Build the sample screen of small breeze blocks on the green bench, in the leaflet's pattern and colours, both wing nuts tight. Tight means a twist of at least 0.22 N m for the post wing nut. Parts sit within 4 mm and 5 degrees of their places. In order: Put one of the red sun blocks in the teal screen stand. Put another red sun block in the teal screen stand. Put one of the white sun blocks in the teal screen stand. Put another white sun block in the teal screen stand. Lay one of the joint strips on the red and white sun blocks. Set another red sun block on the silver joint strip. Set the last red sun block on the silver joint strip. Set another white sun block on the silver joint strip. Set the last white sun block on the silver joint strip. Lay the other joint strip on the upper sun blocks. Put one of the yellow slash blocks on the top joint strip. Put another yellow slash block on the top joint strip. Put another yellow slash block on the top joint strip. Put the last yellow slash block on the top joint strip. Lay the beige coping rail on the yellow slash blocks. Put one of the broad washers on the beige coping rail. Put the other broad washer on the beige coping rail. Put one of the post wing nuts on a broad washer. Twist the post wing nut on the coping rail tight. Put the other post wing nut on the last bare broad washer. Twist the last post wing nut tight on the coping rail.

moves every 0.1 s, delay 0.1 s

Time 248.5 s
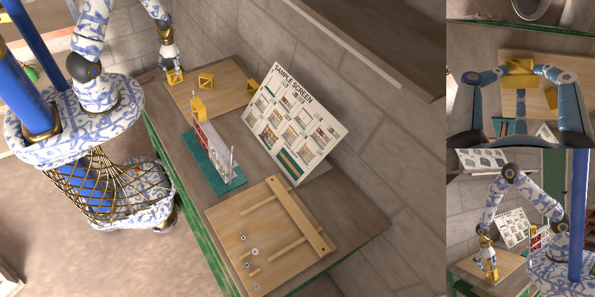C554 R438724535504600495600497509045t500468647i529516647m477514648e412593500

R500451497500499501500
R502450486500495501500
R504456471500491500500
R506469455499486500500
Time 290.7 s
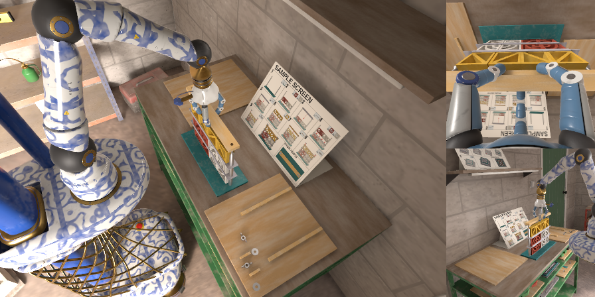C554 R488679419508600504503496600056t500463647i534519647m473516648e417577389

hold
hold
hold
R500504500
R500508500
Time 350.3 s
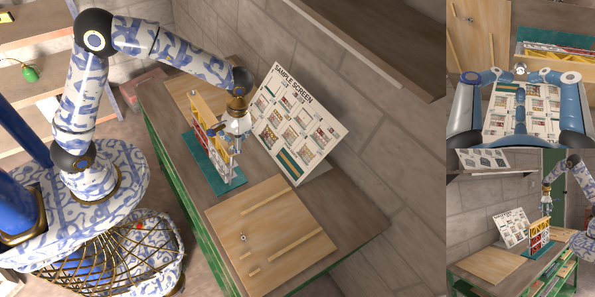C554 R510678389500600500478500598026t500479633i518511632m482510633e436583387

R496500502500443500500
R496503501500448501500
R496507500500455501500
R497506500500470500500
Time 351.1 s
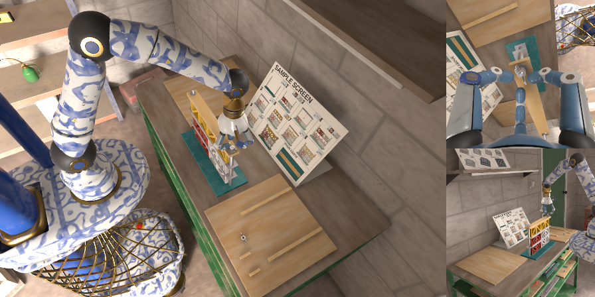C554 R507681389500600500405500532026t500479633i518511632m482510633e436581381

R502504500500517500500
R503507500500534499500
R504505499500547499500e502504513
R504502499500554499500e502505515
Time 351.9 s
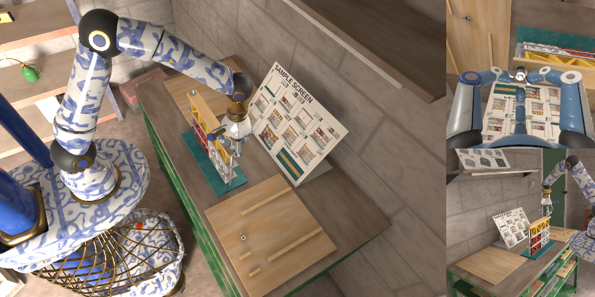C554 R510683388500600500499500600026t500479633i519510633m482510633e437584388

R500500496500557499500e499505513
R499500495500558499500e499506514
R498500495500557499500e498506514
R497500496500557500500e498507515
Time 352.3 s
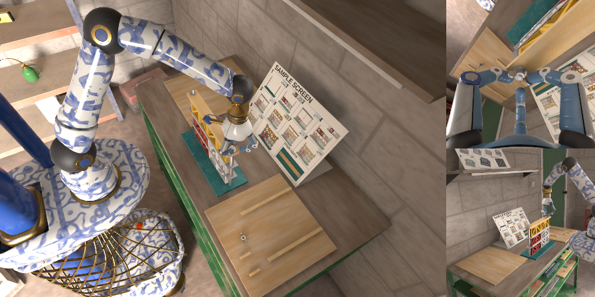C554 R510683386500600500577500564026t500479633i518511633m482510633e437587394

R497500497500557500500e498507516
R496500498500557499500
R495500498500557499500e495508518
R495500499500556499500e496511520
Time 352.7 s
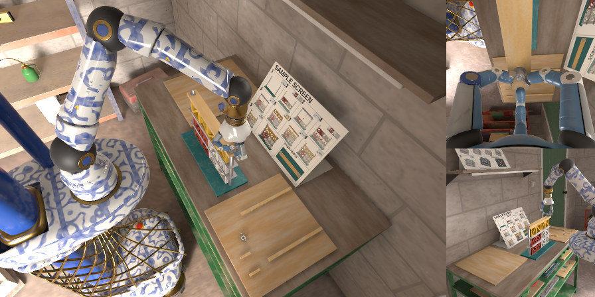C554 R509683385500600500598500482026t500479633i518511633m482510633e436589401

R496500501500550500500t500499500e496511518
R497499501500538500500e498508513
R499496500500506500500
R502494500500474500500
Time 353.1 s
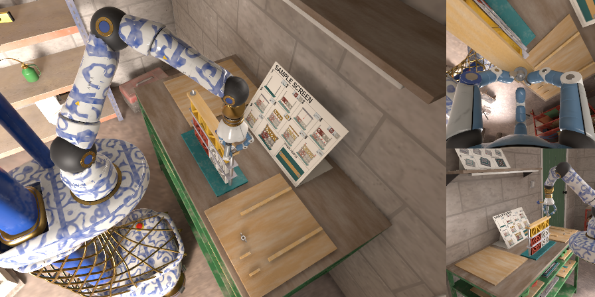C554 R507683385500600500569500428026t500479633i518511633m482510633e434594408

R504492500500455501500
R505492500499446501500e501490482
R505493501500443500500e501491483
R504495503500443501500e502491483
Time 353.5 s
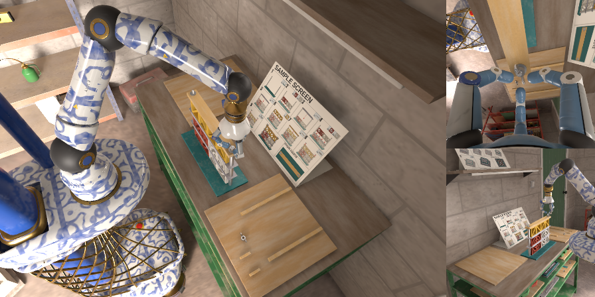C554 R509680385500600500599500489026t500479633i518511633m482510633e434589402

R504497503500442501500e503492483
R503499504500442501500e502494485
R502500505500443500500e501494486
R501500505500443500500e501494486
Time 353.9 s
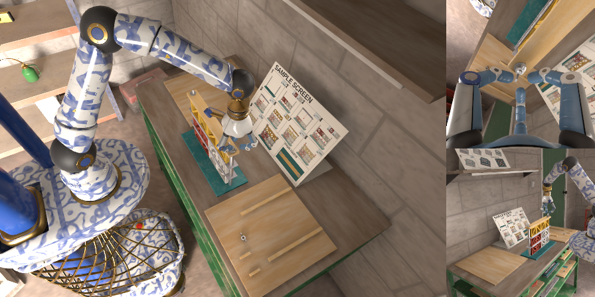C554 R510679386500600500571500570026t500479633i518511633m482510633e435586394

R500500504500443501500e501495487
R499499504500443501500e500496488
R497500504500443501500e499495488
R496500504500443501500e499495488
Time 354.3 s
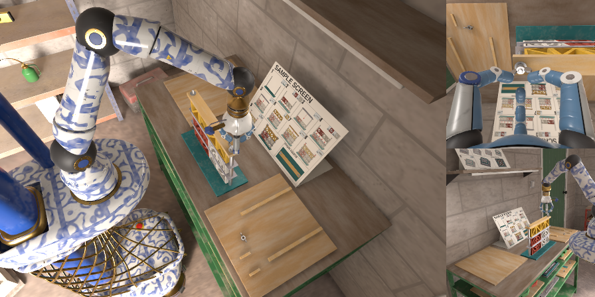C554 R510679388500600500491500600026t500479633i518511633m482510633e436584389

R496500503500443500500e498495488
R496501502500444500500e498496489
R495504501500451501500e500497491
R496508500500462501500e502499494
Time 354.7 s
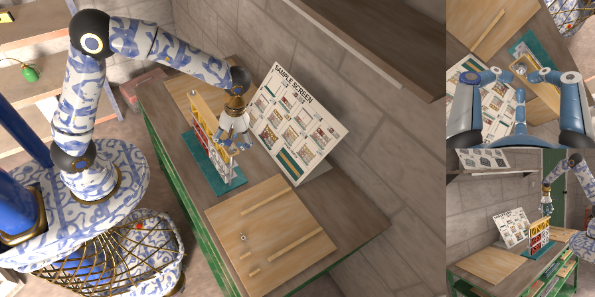C554 R508679390500600500419500558026t500479633i518511633m482510633e435582383

R500510500500494500500e503502501
R502509500500526499500e504504507
R504505499500545499500e503505511
R504502498501554499500e502505512
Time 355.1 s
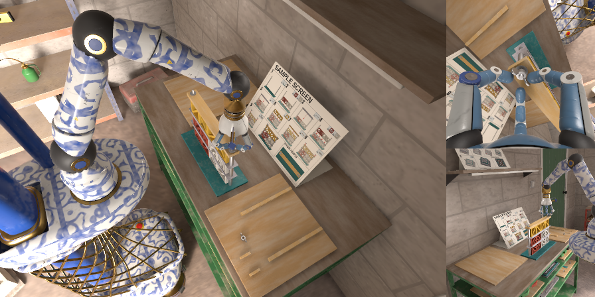C554 R508683390500600500423500563026t500479633i518511633m482510633e436582384

R504500497500557499500
R504500497500557500500
R503500496500557500500t500501500
R502500496500557499500i499500500e500506515
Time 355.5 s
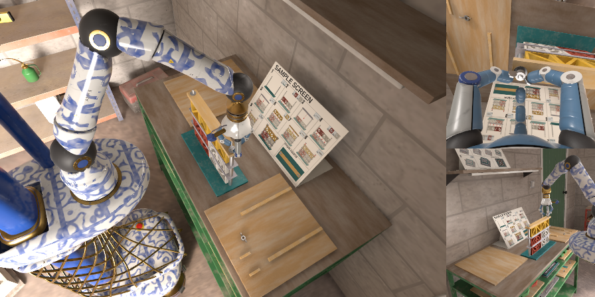C554 R510683388500600500499500600027t500478633i519510633m482510633e437584389

R501500496500557499500e498506516
R499500495500557499500e499506515
R498500495500557500500e498506515
R497500496500558500500e498507515
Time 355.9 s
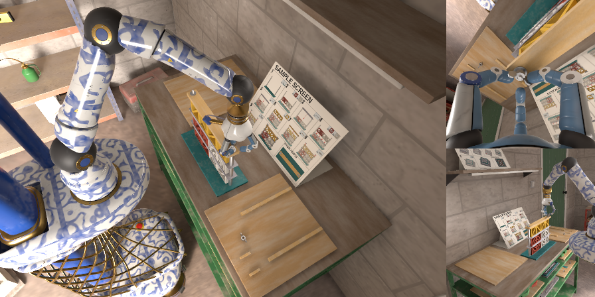C554 R510683386500600500576500565026t500479633i518511633m482510633e437587395

R497500497500557499500e497507516
R496499498500557499500
R495500499500557499500
R495500499500556500500e496511519
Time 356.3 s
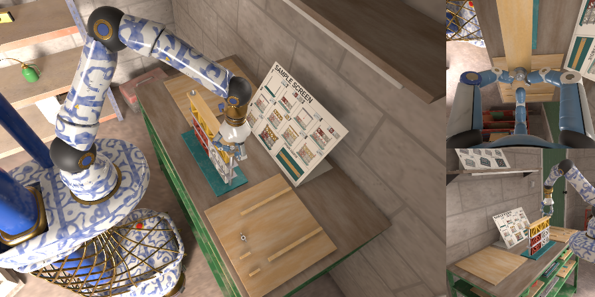C554 R509683385500600500598500482026t500479633i518510633m482510633e436590402

R496500500500550500500e497513519
R497500502500540499500e497510516
R498500501500523500500t500499500
R499500500500508500500
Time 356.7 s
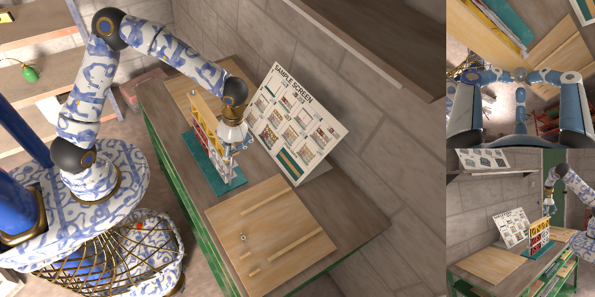C554 R507683385501600500565500424025t500480633i518510633m482510633e434595410

hold
hold
R502496500499482501500
R503493500499464501500t500499500
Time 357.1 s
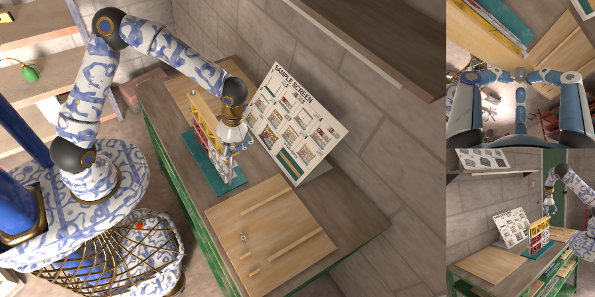C554 R507683385500600500566500425026t500479632i518510633m482510633e434595410

R504492499500453501500
R505492500500446501500e501488481
R505493501500444501500e501490482
R504495503500443501500t500501500e501491482
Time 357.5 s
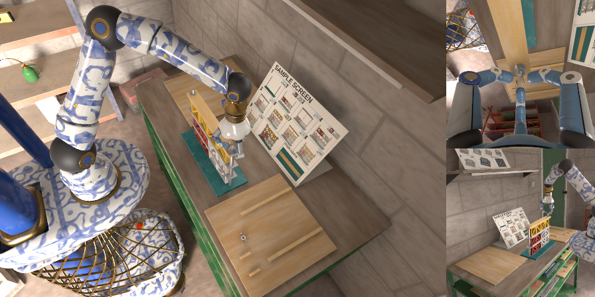C554 R509680385500600499599500490026t500478633i518510633m482510633e434590403

R504497503501443501500e502492483
R503499504501443501500e502493485
R502500505500443500500e501493486
R500500505500443500500e500494486
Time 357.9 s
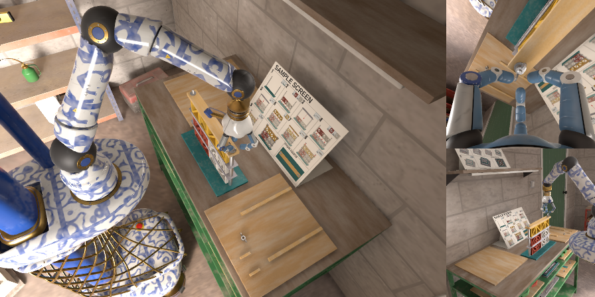C554 R510679386500600500571500570026t500479632i518510633m482510633e435586395

R499499505500443501500e500495487
R499500505500444501500e500495487
R498500504500443500500e500495487
R497500503500443500500e499495488
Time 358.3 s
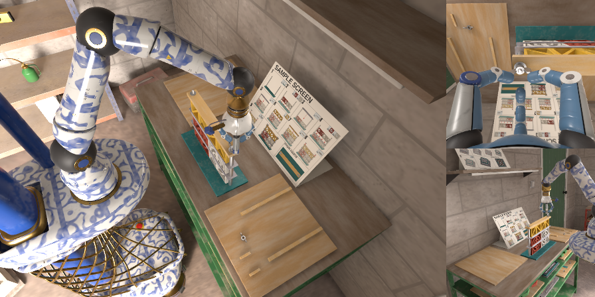C554 R510679389500600500491500600026t500479632i518510633m482510633e436584389

R496500503500443501500
R495501502500445501500
R495504501500450500500
R496508500500462500500
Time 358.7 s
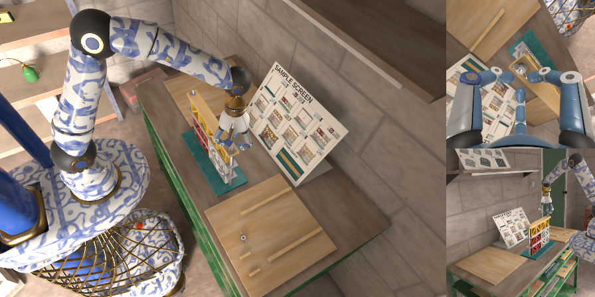C554 R508679390500600500419500559026t500479632i518510633m482510633e435582384

R500510500500494500500
R503509500500527500500e504505511
R504505499500546500500e503506514
R504502499500554499500e502505513
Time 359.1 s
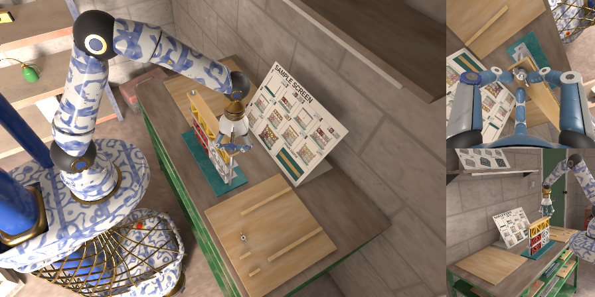C554 R508683390500600500423500563026t500479632i518510633m482510633e436582384

R504500497500557499500e501505513
R504500497500557499500e501506513
R503500497500557499500e500506513
R502500496500557499500
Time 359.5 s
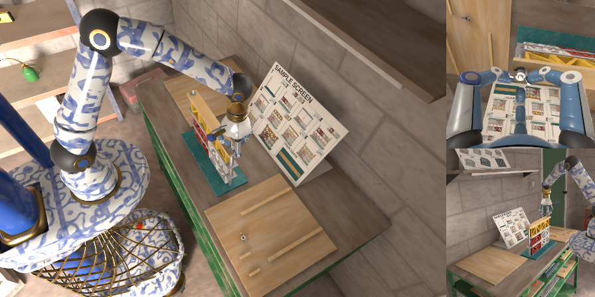C554 R510684388500600500499500600026t500479633i519510633m482510633e437585390

R500500495500558499500
R499500495500557500500i499501499e499506515
R498500495501557500500e499507517
R498500496500557499500t500499500e498507517
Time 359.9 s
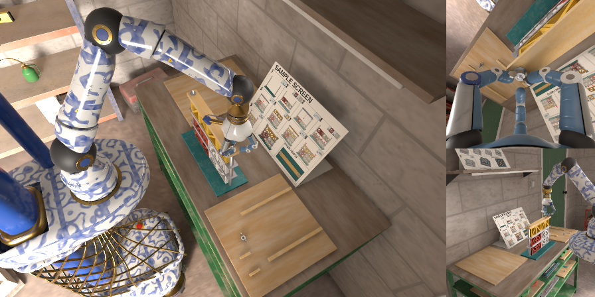C554 R510684386500600500576500565026t500479633i518511633m482510633e437587396

R496500497500557499500e497508517
R495499498500557499500e496509517
R495499498500557500500e497510518
R495500499500556500500e497511519
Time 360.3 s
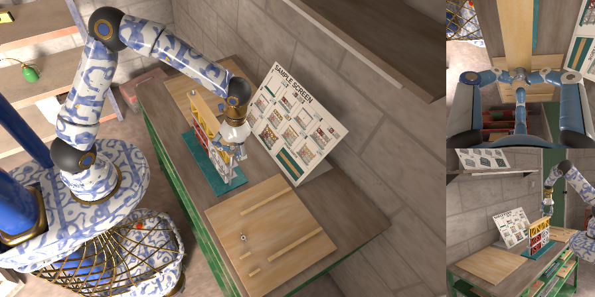C554 R509683385500600500598500482026t500479632i518511632m482510633e435591403

R496500501500550499500i500499501e497511518
R497499501500538499500
R500497500500506500500
R502494500499474501500
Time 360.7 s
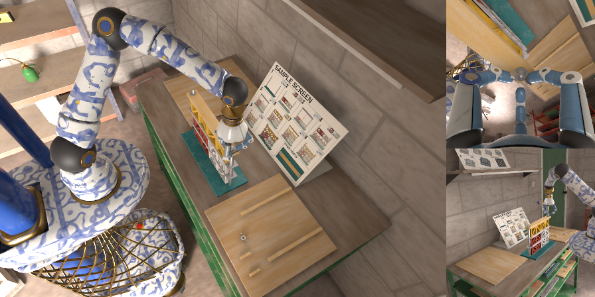C554 R507683385501600500569500428026t500479633i518510633m482510633e434595410

R504492500500455501500
R505492500500446501500e501488481
R505493501500443500500e501490482
R504495503500443500500t500501500e501490482
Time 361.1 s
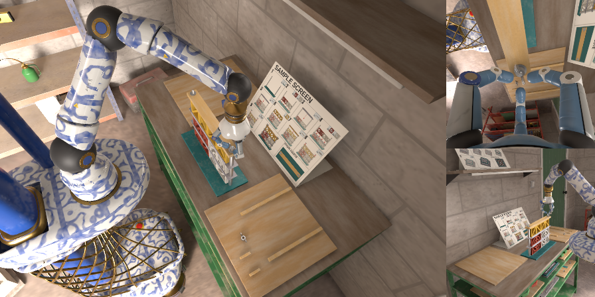C554 R509680385500600500599500490026t500478633i518510633m482510633e434591404

R504497503500443501500e502491483
R503499503500443501500e503493484
R502500504500443501500
R501499505500443500500
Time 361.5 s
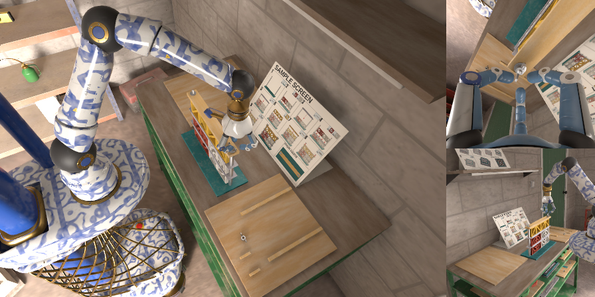C554 R510679386500600500571500570026t500479633i518510633m482510633e435587396

R500499505500443500500
R498500505500443501500e500495489
R497500505500443501500e499496491
R497500504500443500500e499495489
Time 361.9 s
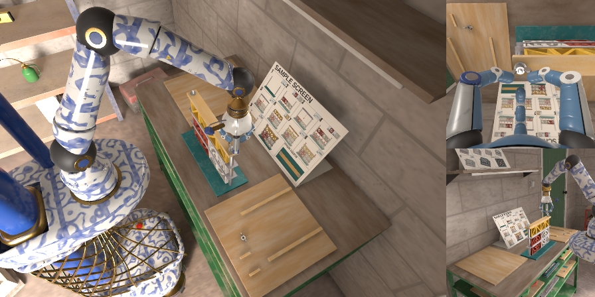C554 R510679389500600500491500600026t500479633i518510633m482510633e436584390

R496500502500443500500e498495487
R495501501500445501500e499496488
R496504501500450501500e500497491
R496507500500459500500
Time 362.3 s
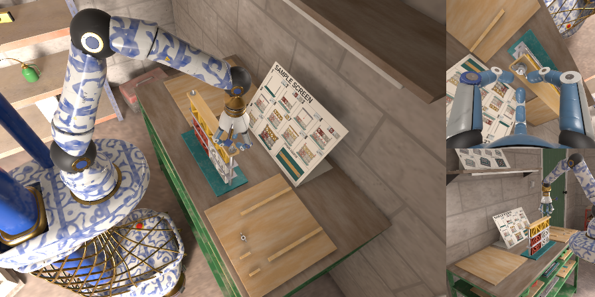C554 R508679390500600500419500559026t500479633i518510633m482510633e435582384

R498506500500477500500
hold
R500500500500499500500
hold
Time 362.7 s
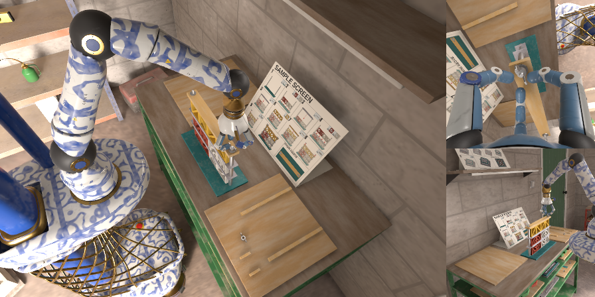C554 R507681390500600500405500532026t500479633i518510633m482510633e436582383

hold
R501504500500518500500
R503508500500536500500
R504506500500547499500
R505501498500554499500e501505514
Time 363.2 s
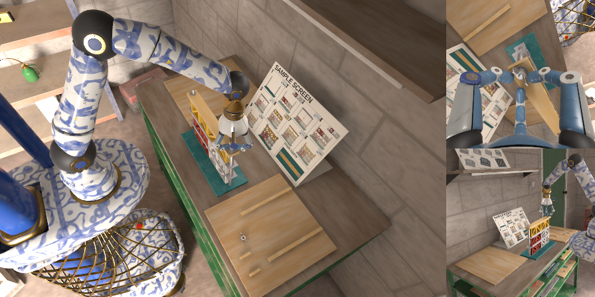C554 R508683390500600500417500556026t500479633i518510633m482510633e437583384

R504500497500557499500e501506515
R504500497500557499500i499501499e501506514
R503500496500557500500e501506514
R502500496500556500500t500499500e501506514
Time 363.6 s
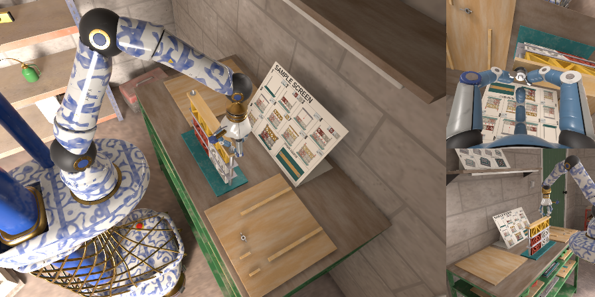C554 R510684388500600500488500599026t500479633i519510633m482510633e437585390

R500500496500557499500e499506514
R499499495500558499500e498507515
R498500495500557500500e499508515
R498500496500557499500e498507516
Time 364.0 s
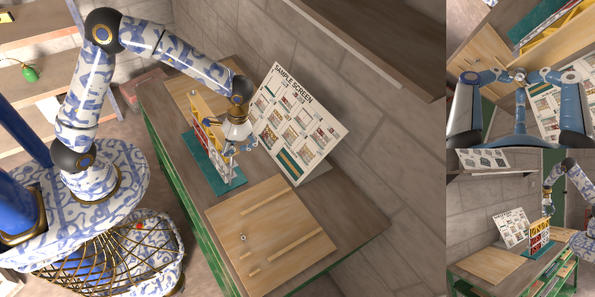C554 R510684386500600500569500572027t500479633i518511633m482510633e437588397

R496500497500557499500e497508517
R495500498500557499500e497509518
R495500499500557500500e497511518
R495500499500555500500e497512518
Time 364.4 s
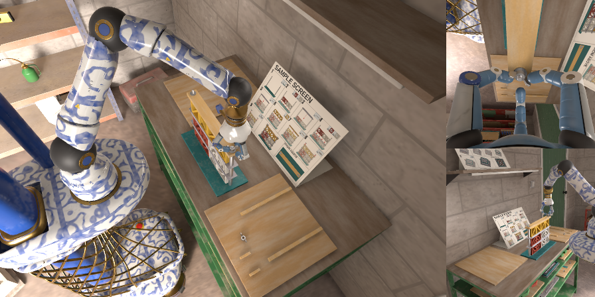C554 R509684385500600500600500493026t500479632i518511633m482510633e436591404

R496500500500550499500t500501500e497511517
R497499501500538499500e497509514
R499496501500506500500
R503493500500474501500
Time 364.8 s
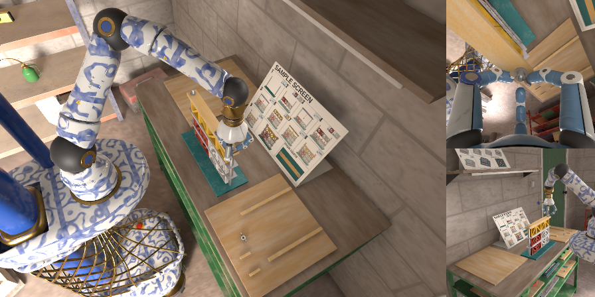C554 R507684385500600500569500428026t500480633i518511632m482510633e434596411

R505492499500454501500t500499500
R505492500500446501500e501487481
R504493502500444500500e500488483
R504495503500443500500e501489482
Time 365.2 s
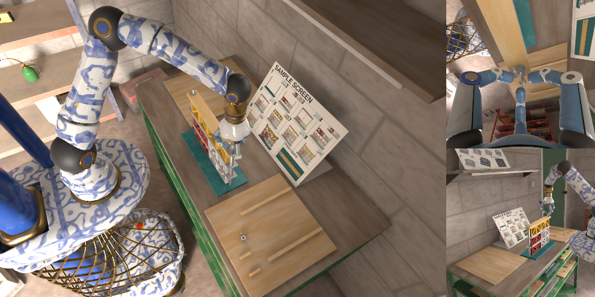C554 R509680385500600500598500479026t500479633i518511632m482510633e435591404

R504497503500443501500e502491482
R503499503500443501500e502493484
R502500504500443500500
R501500505500443500500
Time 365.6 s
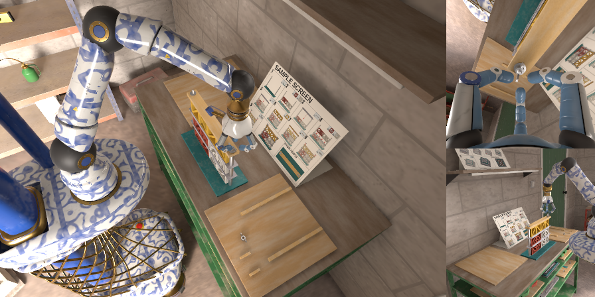C554 R510679386500600500578500562026t500479633i518511632m482510633e435587397

R499500505500443501500
R499500505500443501500e500495489
R498500504500443500500e499495490
R496500503500443500500e498495488
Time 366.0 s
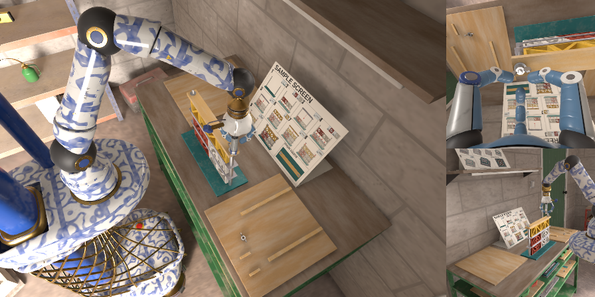C554 R510679388500600500503500600026t500479633i518511632m482510633e436584390

R496499502500443501500
R495500502500444501500
R496504502500451500500
R497508500500462500500
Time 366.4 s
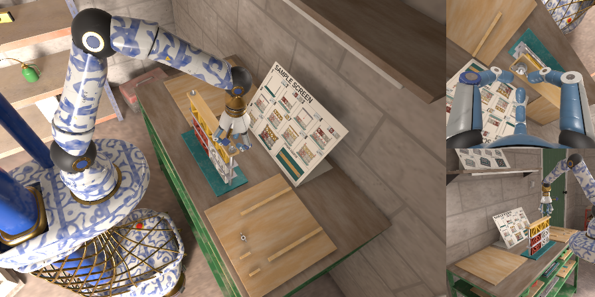C554 R508679389500600500425500566026t500479633i518511632m482510633e435582385

R499510500500494500500
R502510500500526500500e504505510
R504506500500545500500e503506515
R504501499500554499500e502505514
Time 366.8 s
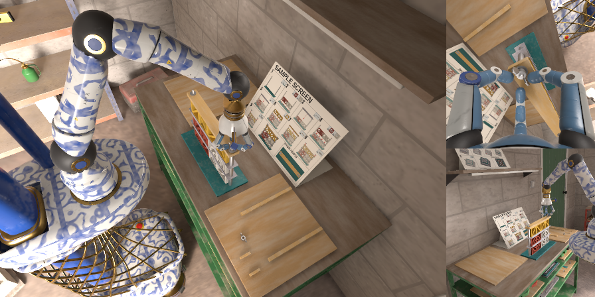C554 R508683390500600500417500556026t500479633i518511632m482510633e436583385

R504500497500558499500e501505513
R504500497500558499500i499500500e501506514
R503500496500557499500e500506514
R502500495500556499500e500506514
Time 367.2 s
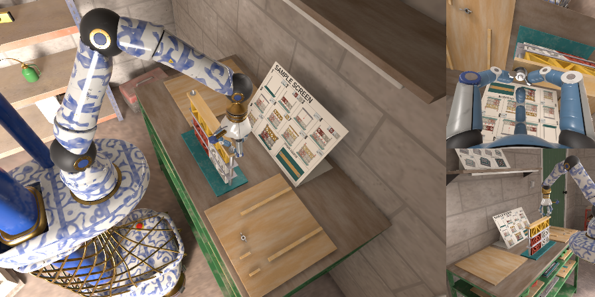C554 R510684389500600500488500599027t500479633i519511633m482510633e437585391

R500500495500557500500t500501500i498500500e500507514
R499500495500558500500e499507515
R498500495500557499500e498507516
R497500496500557499500e498508516
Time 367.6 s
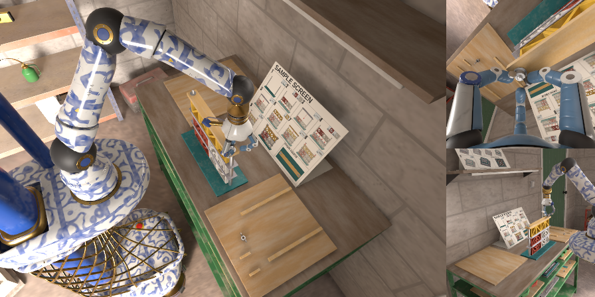C554 R510684386500600500569500572026t500479633i518511633m482510633e437588397

R497499497500558499500e498509517
R496500498500558499500i500500499
R495500499500557500500i501500500
R495500499500555500500i501500500e498513519
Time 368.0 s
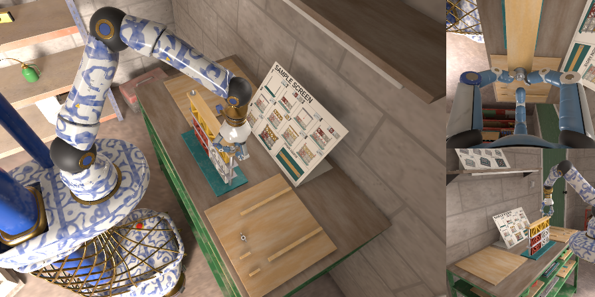C554 R509684385500600500600500492025t500479633i517511633m482510633e436592405

R496500500500549499500e497513519
R497499502500541499500t500499500e497511515
R498500501500524500500
hold
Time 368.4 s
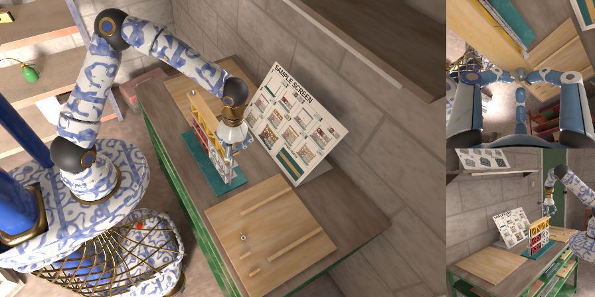C554 R507684385500600500568500426026t500480633i518510633m482510633e434597412

hold
R502496500500483500500
R503493500500465500500
R504492499500453501500e500487483
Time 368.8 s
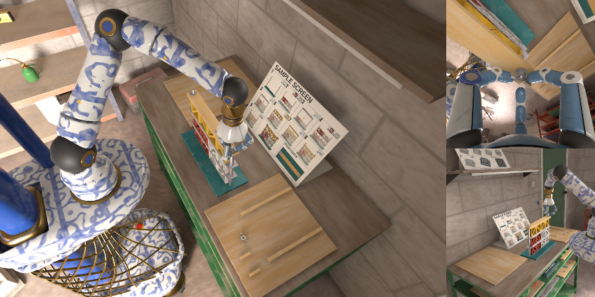C554 R507683385500600500571500429026t500479633i518510633m482510633e434596411

R505492500500446501500e501488482
R505493502500443501500e501487481
R504495502500443501500e501488481
R504497503500443500500e501490483
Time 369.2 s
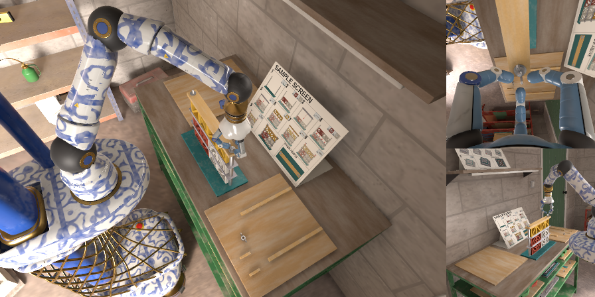C554 R509680385500600500600500500026t500479633i518510633m482510633e435590403

R503499504500443500500e501492484
R502500505500443501500e501493484
R501500505500443501500e501493485
R499500505500443500500e500493486
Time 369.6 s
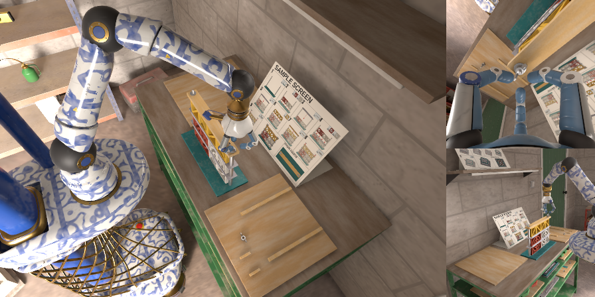C554 R510679387500600500563500577026t500479633i518510633m482510633e435587396

R498500505500443500500e499494487
R497499504500443501500e499495487
R497499503500442501500e499494487
R496500502500443500500
